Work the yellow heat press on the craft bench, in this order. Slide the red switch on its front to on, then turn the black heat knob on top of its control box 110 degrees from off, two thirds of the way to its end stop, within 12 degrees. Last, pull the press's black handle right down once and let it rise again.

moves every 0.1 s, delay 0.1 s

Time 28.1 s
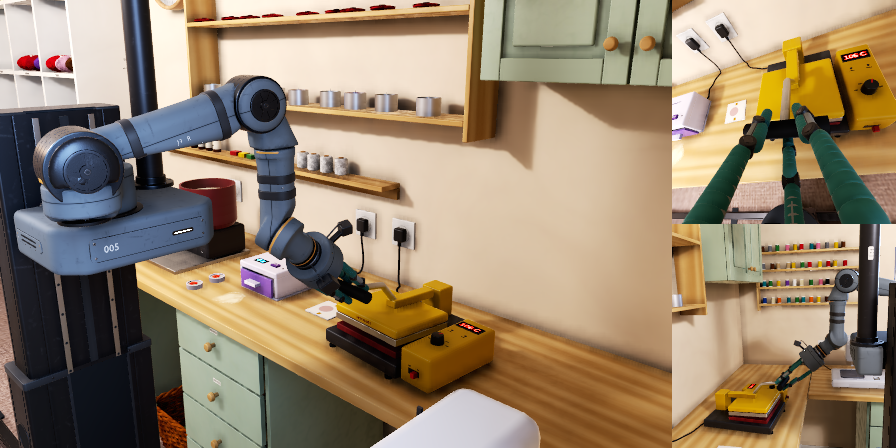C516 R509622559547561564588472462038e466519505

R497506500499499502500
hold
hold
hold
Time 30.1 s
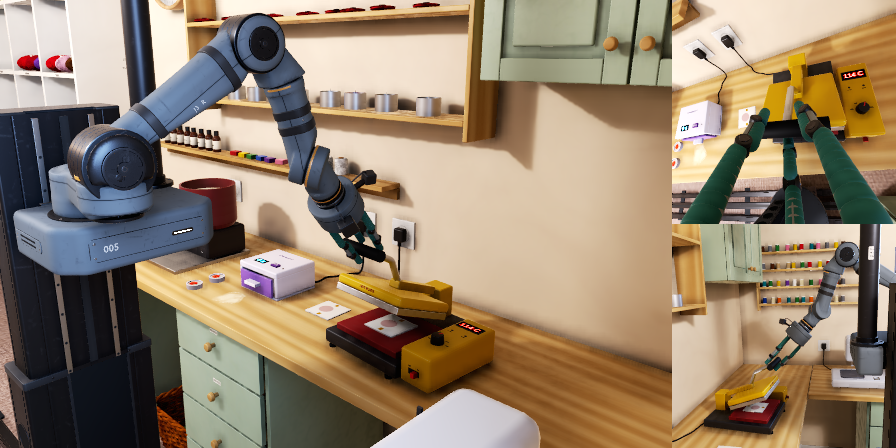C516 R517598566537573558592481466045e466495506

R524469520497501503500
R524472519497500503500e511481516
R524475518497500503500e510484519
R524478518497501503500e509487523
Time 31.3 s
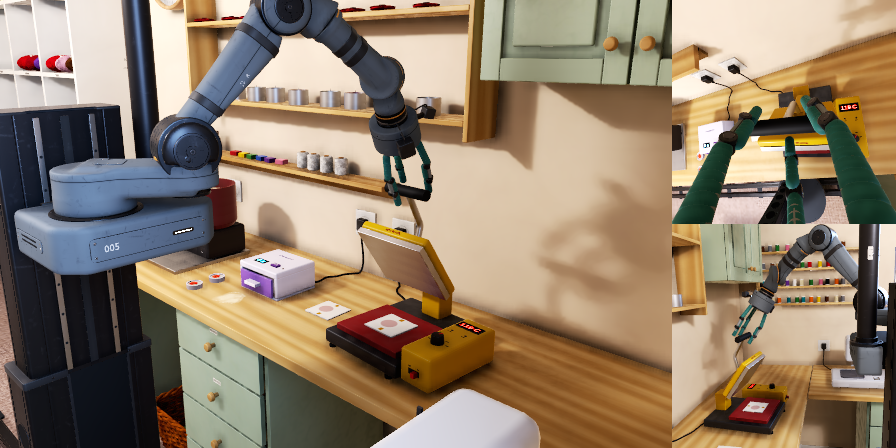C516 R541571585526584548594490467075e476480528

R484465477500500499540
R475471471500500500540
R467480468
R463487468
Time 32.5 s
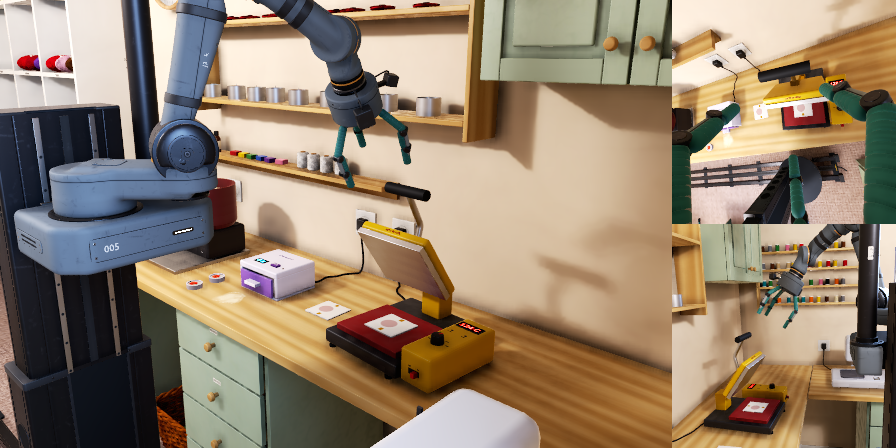C516 R519554563527583548594489467128e450467510

hold
hold
hold
hold
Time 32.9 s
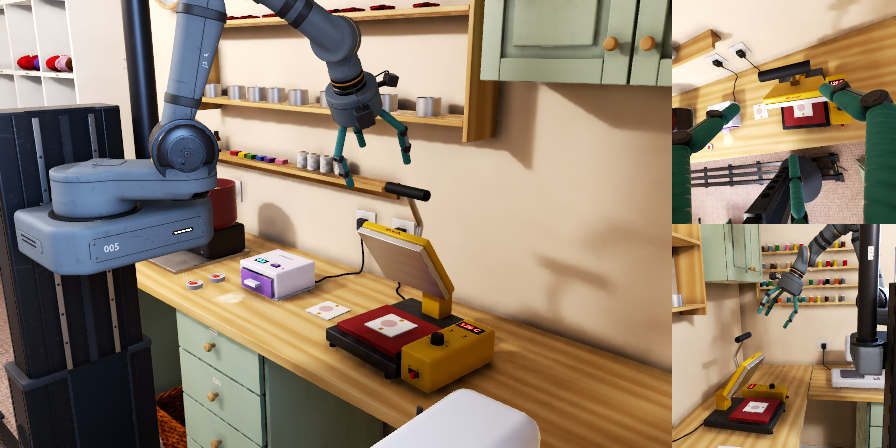C516 R519555563526584548594489467128e450467510

hold
hold
hold
hold
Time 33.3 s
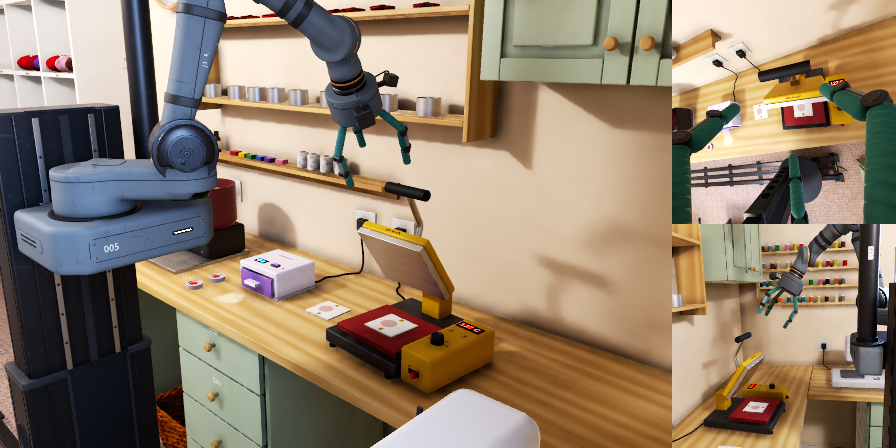C516 R519554563526584548594489467128e450467510

hold
hold
hold
hold
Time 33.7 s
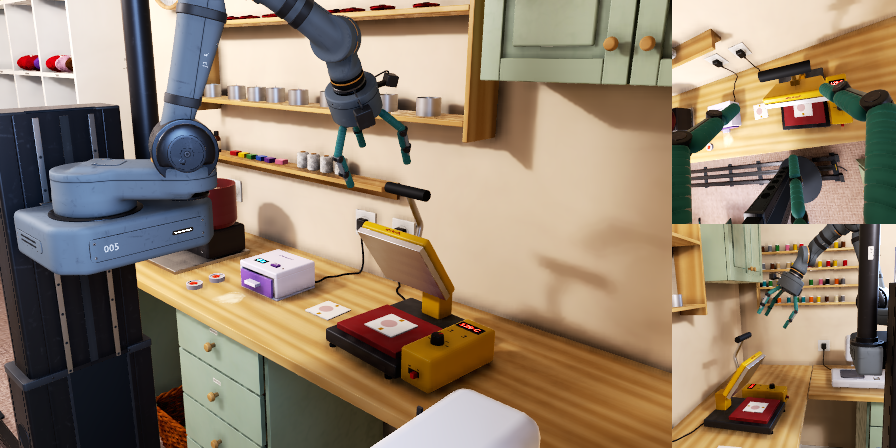C516 R519554563526584548594489467128e450467510

done
